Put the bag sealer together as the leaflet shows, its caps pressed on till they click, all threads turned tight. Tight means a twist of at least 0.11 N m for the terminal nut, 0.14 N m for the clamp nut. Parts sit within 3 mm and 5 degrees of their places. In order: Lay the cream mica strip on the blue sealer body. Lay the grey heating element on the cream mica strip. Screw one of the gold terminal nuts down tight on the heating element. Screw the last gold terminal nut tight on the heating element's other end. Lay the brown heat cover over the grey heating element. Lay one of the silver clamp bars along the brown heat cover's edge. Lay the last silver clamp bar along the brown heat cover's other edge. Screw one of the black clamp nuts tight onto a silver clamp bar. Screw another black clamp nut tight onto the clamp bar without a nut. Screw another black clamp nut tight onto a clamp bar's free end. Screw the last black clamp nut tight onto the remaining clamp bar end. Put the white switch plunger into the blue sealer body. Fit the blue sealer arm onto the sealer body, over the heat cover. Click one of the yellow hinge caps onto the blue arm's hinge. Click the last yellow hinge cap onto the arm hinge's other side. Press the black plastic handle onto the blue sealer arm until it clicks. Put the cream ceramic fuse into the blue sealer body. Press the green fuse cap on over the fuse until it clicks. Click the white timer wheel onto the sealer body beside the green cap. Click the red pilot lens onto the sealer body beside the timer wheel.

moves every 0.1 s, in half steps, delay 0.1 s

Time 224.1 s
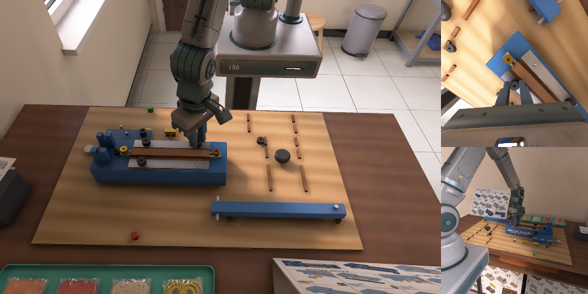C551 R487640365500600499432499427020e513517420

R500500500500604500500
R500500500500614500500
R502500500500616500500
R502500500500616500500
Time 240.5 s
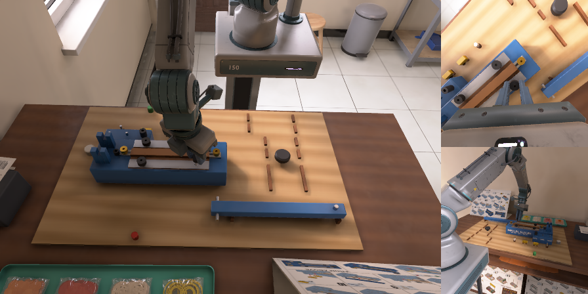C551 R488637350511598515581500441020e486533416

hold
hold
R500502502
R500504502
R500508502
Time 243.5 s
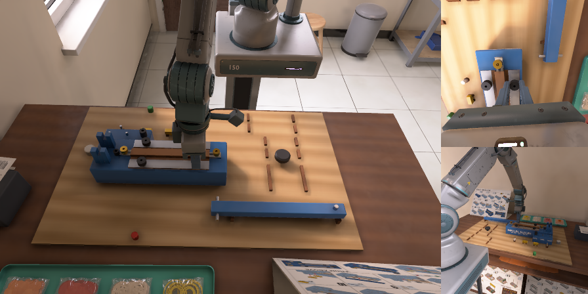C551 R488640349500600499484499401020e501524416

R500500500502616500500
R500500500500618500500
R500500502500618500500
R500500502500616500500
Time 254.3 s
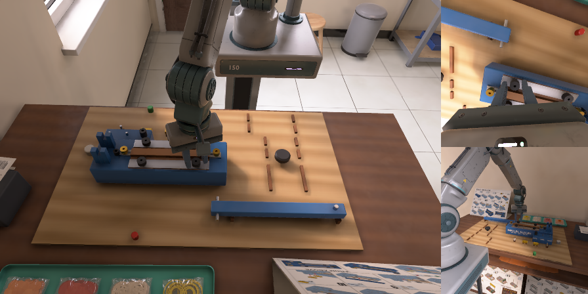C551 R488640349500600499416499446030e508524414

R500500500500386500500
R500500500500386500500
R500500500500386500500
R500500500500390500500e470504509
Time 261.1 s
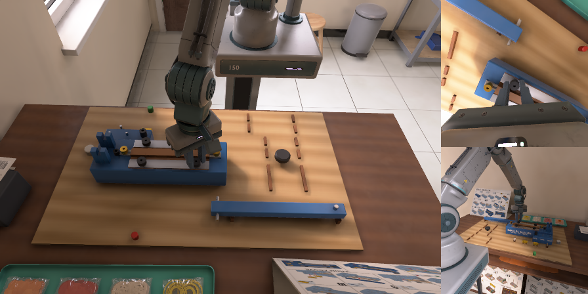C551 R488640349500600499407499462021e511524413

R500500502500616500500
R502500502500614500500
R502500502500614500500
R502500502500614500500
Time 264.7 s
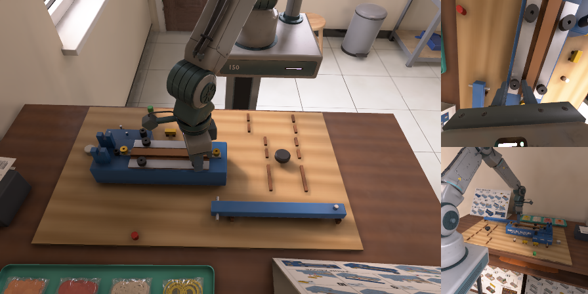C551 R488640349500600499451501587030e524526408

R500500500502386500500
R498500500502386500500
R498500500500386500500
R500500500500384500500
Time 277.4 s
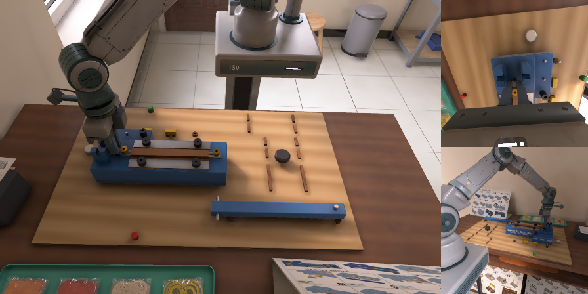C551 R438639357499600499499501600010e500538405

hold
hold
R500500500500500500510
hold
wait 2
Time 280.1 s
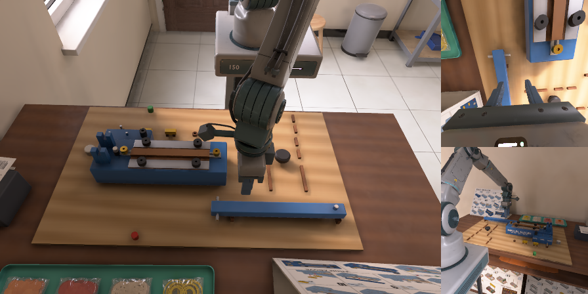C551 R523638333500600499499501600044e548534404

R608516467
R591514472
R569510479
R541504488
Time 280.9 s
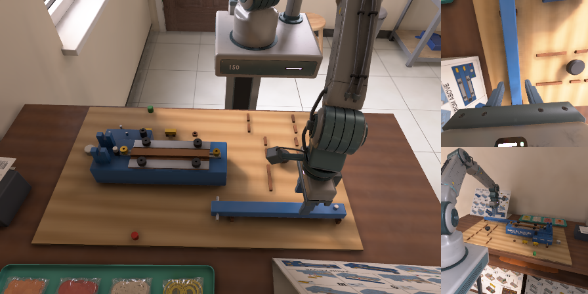C551 R548642326500600499499501600044e558541403

hold
R482506501
R464512500
R452522500
R454528500
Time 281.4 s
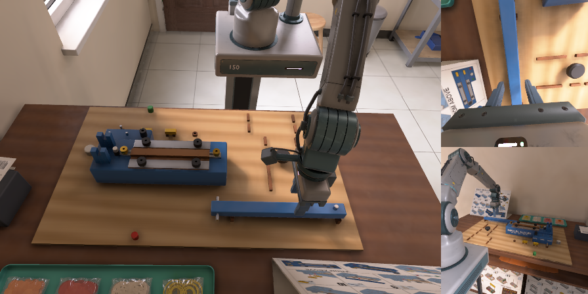C551 R543644326500600499499501600044e555541401

R464534500
R478532499
R490530500
R498524500
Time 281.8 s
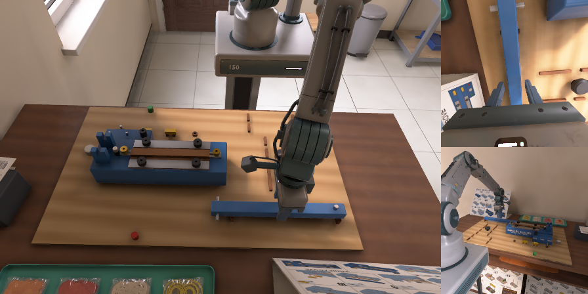C551 R536651326500600499499501600044e552545398

R500514500
hold
hold
hold
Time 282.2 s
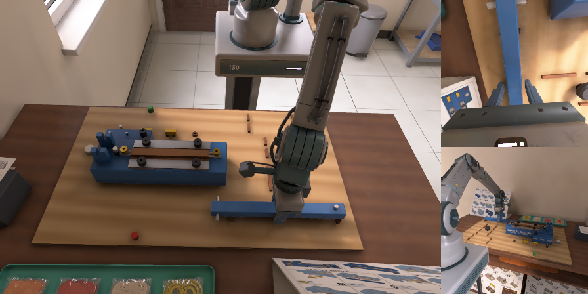C551 R536653326500600499499501600044e552546398

R500500500500500500474
hold
hold
hold
R500490500
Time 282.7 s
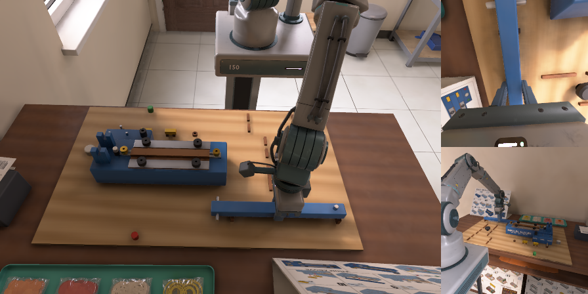C551 R536653326500600499499501600030e552546398

R500472500
R494454504
R484444509
R461442518
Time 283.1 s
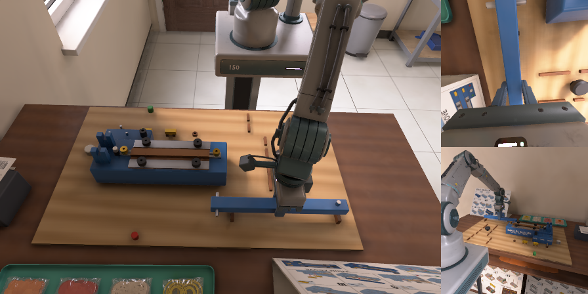C551 R535646327500600499499501600030e552541401

R433442529
R412440540
R402440545e461454528
R400444547
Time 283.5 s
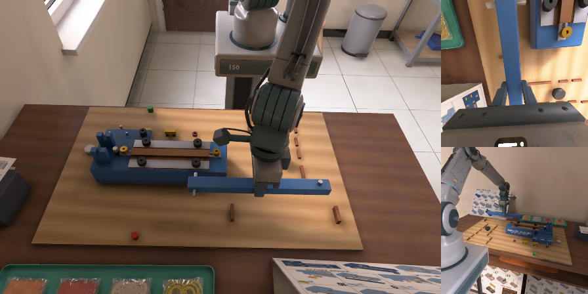C551 R518634334500600499499501600030e544531406

R398454547
R392464549
R390472551
R389476553
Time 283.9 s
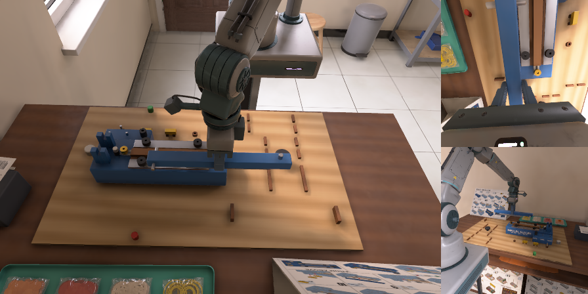C551 R496626344500600499499501600030e534524411

R387476553
R394480549
R404486546
R424500534
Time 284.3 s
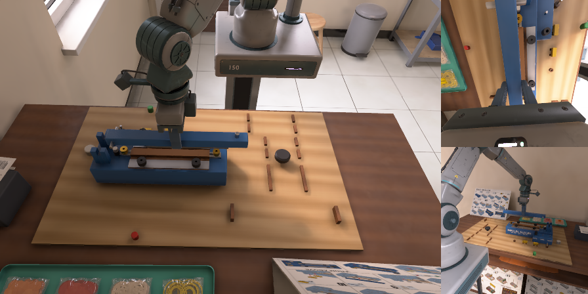C551 R473622354500600499499501600030e523521414

R451514524
R475530511
R492542504
R498536502
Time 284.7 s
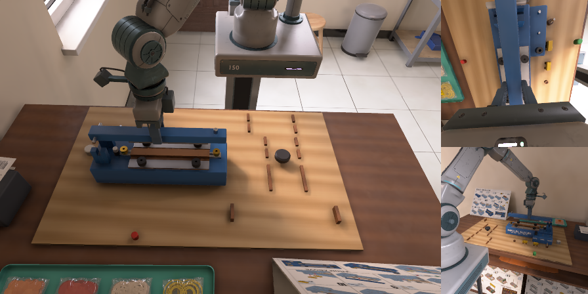C551 R466628357500600499499501600030e518524412

R500516500
hold
hold
hold
R500500500
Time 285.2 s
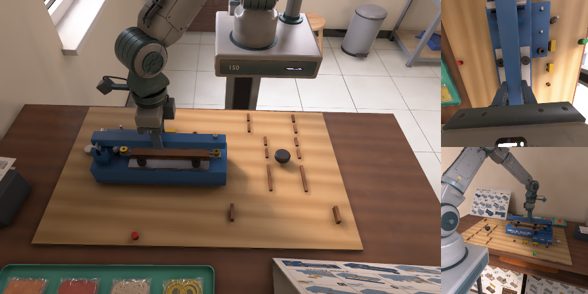C551 R466630357500600499499501600030e518525411

R500502500
R500506500
R500508500
R500508502
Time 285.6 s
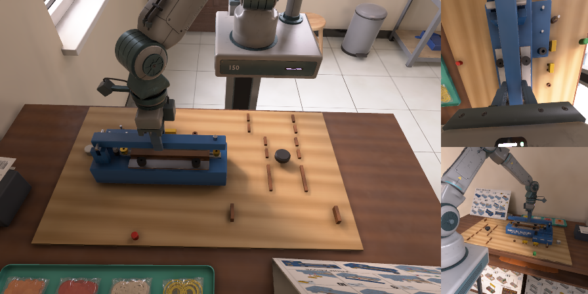C551 R466632357500600499499501600030e518525410

R500508502
R500508500
R500508500
R500508500
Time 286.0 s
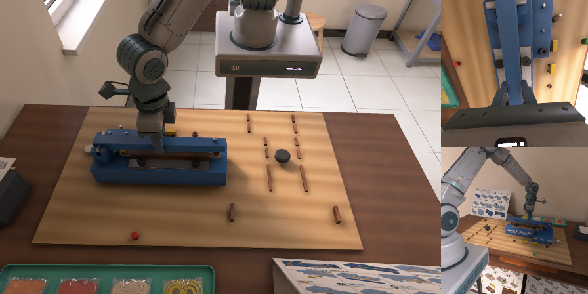C551 R466634357500600499499501600030e517526410

R500508500
R500506500
R500504500
hold
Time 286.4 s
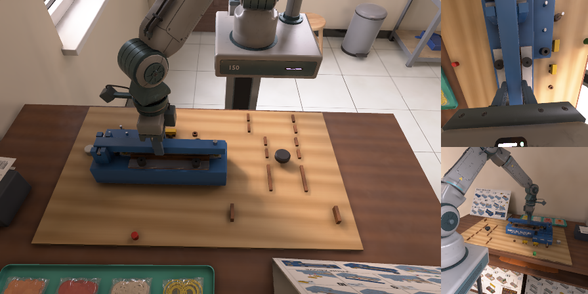C551 R466636357500600499499501600030e517527409

hold
R500500500500500500510
R500500500500500500508
hold
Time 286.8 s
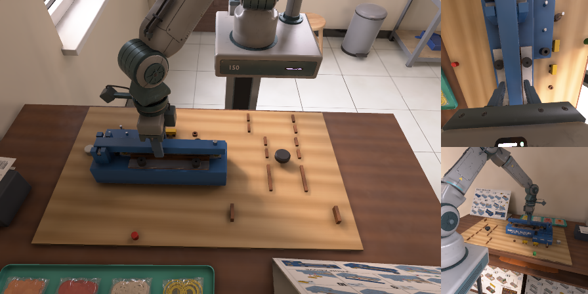C551 R466636357500600499499501600039e517527409

R500486500
R500466500
R502454506
R501454514
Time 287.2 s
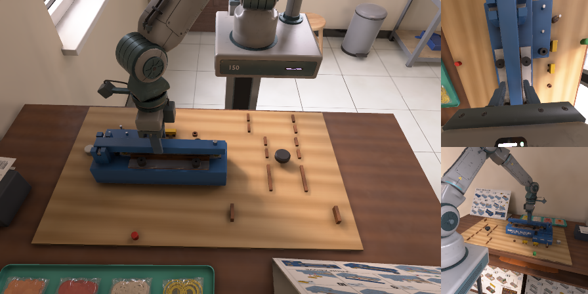C551 R466630357499600499499501600038e518524411

R500468536
R499486560502500500490
R499510572
R499530568
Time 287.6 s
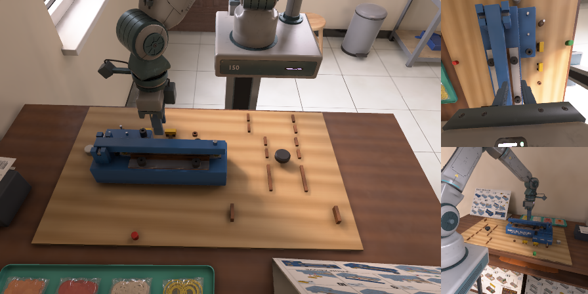C551 R466627368499600499499501600028e519518418

R501556570
R500576576
R501580574
R499574562
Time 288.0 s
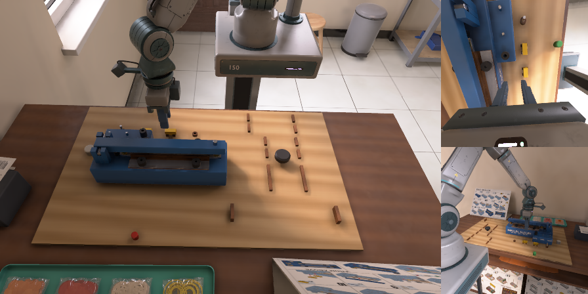C551 R465641383499600500499500600028e514518419

R500564538
R501554516e479524477
R500534502e489520481
R500516500e496510492
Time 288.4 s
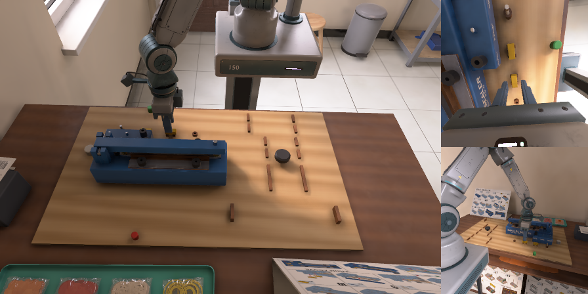C551 R465652388499600500499500600028e510522415

R500502500e498502498
Re500498500
hold
hold
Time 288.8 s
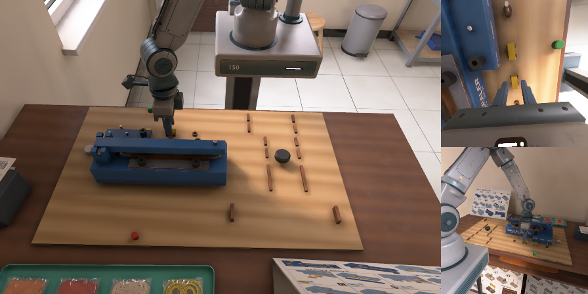C551 R465653388499600500499500600028e510522415

R500508500
R500518500
R500520500
R500514500
R500506500
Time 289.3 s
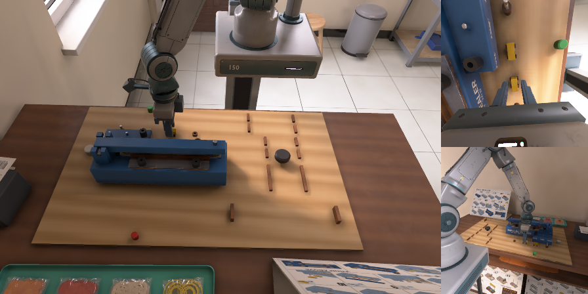C551 R465656388499600500499500600028e508524413

hold
hold
hold
R500500500500500500479
hold
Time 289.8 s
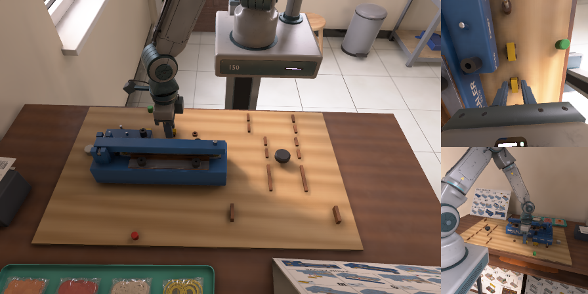C551 R465656388499600500499500600027e508525413

hold
hold
R500490500
R500470500
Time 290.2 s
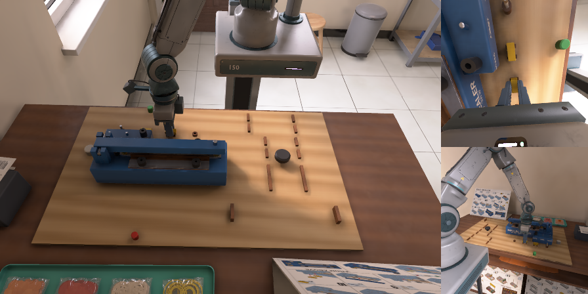C551 R465656388499600500499500600013e508524414

R490444494
R473424481
R452416466
R436418455
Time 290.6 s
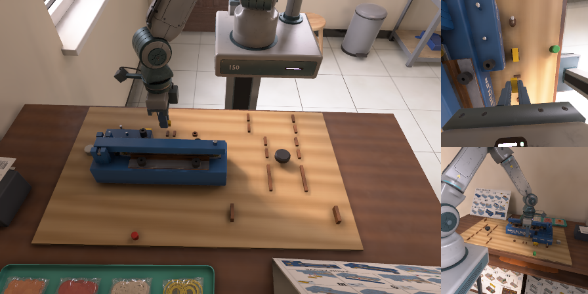C551 R460641384499600500499500600013e511519418

R420428446
R409440438
R405456433
R409468436
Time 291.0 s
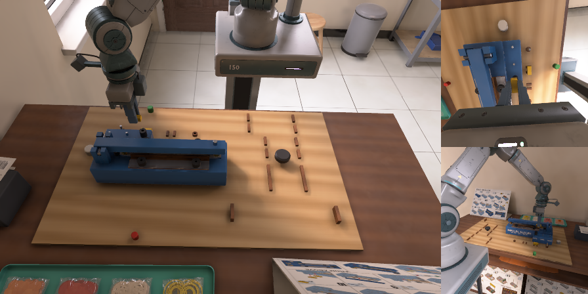C551 R442628372500600500499500600013e505525414

R426486448
R452504466
R475512481
R490508492
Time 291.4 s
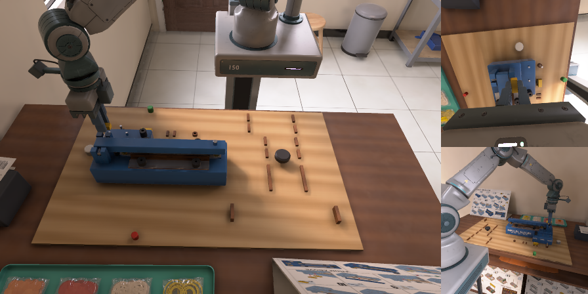C551 R431628363500600500499500600013e497533410

hold
hold
hold
R500504500
R500508500
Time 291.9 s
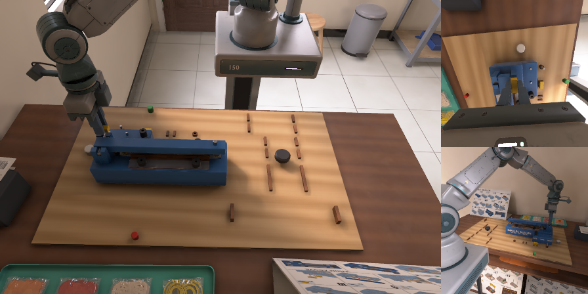C551 R431628363499600500499500600013e497533410

R500510500
R500508500
R500506502
R500504502
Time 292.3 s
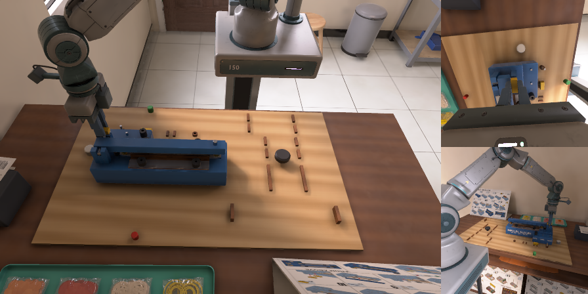C551 R431630363499600500499500600013e496534409

R500504500
R500504500
hold
hold
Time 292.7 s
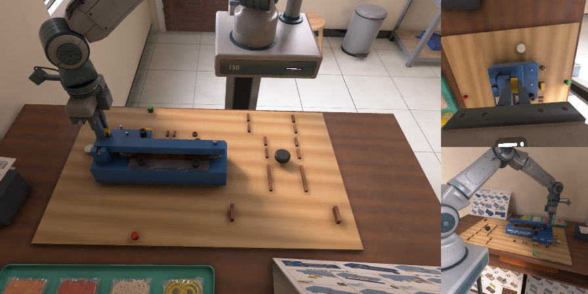C551 R431630363499600500499500600013e496534409

R500506500
R500510500
R500512500
R500514500500500500500
R500514500
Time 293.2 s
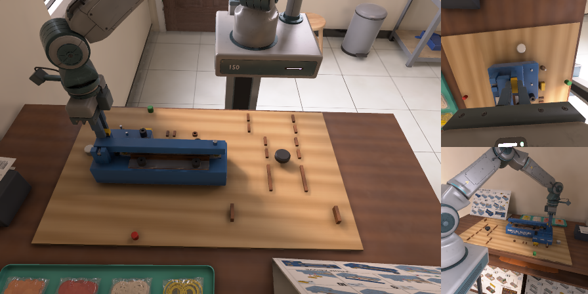C551 R431631363499600499499501600013e496534409

hold
R500508500
R500504500
R500500500
R500496500
hold
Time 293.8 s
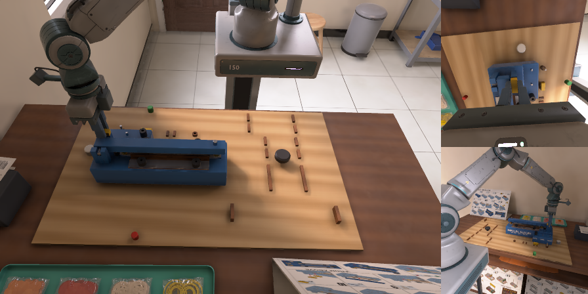C551 R431631363499600500499500600013e496534409

hold
R500500500
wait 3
R500500500500500500510
R500500500500500500506
hold
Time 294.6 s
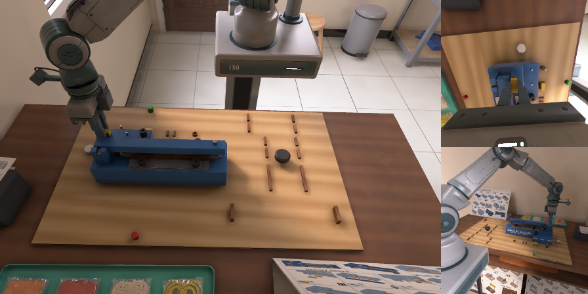C551 R431631363499600500499500600023e496534409

hold
R500492500
R500470502
R506458508
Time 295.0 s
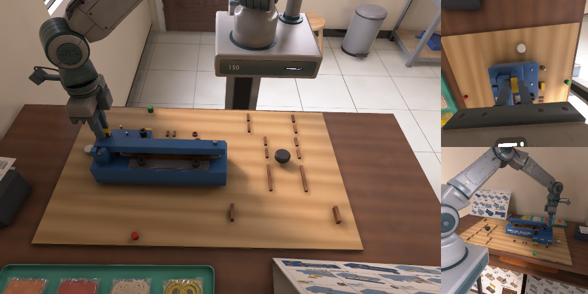C551 R431628363499600500499500600019e497533410

R517466523
R528484539
R537506556
R547528566
